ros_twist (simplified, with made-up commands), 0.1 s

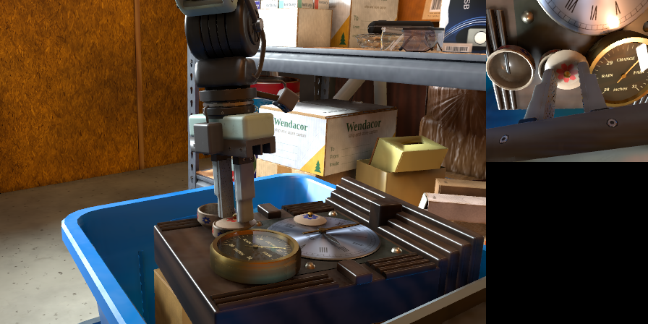R 731 131 662, 0 -12 -99, 0 -99 12, 26. Camera 330 -342 877, 64 73 -24, 76 -65 2

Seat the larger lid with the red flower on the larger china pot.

twist: {linear: {x: 0.000, y: 0.000, z: 0.000}, angular: {x: 0.00, y: 0.00, z: 0.00}}
gripper: {position: 0.000}
